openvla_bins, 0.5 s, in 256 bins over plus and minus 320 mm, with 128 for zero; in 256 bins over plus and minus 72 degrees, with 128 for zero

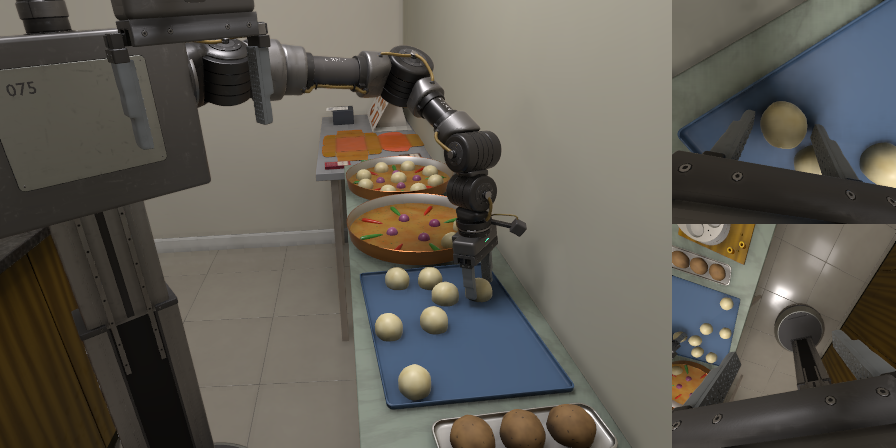R -124 -98 436, 6 90 43, -80 30 -51, 110. L 304 128 961, 18 93 33, -64 37 -67, 68. Base. Camera 578, -6 -90 -43

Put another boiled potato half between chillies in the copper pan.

128 128 128 128 128 128 255 128 130 129 128 128 127 144 128 128 128
